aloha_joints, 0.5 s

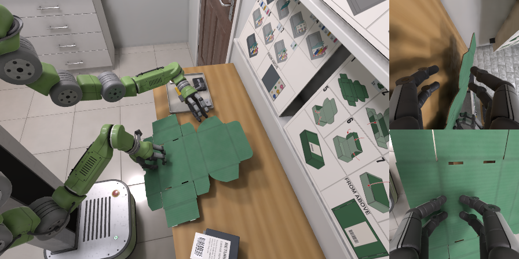R joints -43 -29 52 91 14 -109 74, 443 15 19, 53 0 -85, 85 0 53, 24, tips 18 -22 148, 18 18 147, -18 18 147, -18 -21 147. L joints 23 25 28 33 107 -108 108, 664 184 71, 37 -88 -30, -9 -35 93, 60, tips 18 38 146, 18 -38 147, -18 -38 147, -18 38 147. Torso joints 601. Base. Camera 468 -447 862, 15 57 -81, 98 -20 4
[0.400, 0.442, 0.485, 0.578, 1.871, -1.880, 1.881, 0.47, 0.018, 0.038, 0.146, 0.018, -0.038, 0.147, -0.018, -0.038, 0.147, -0.018, 0.038, 0.147, -0.747, -0.501, 0.909, 1.589, 0.248, -1.906, 1.285, 0.19, 0.018, -0.022, 0.148, 0.018, 0.018, 0.147, -0.018, 0.018, 0.147, -0.018, -0.021, 0.147, 0.601, 0.000, 0.000, 0.000]

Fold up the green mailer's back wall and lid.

[0.371, 0.367, 0.533, 0.631, 1.899, -1.890, 1.880, 0.48, 0.018, 0.038, 0.146, 0.018, -0.038, 0.147, -0.018, -0.038, 0.147, -0.018, 0.038, 0.147, -0.747, -0.501, 0.908, 1.587, 0.248, -1.906, 1.284, 0.20, 0.019, -0.022, 0.148, 0.018, 0.018, 0.147, -0.018, 0.018, 0.146, -0.018, -0.019, 0.147, 0.601, 0.000, 0.000, 0.000]
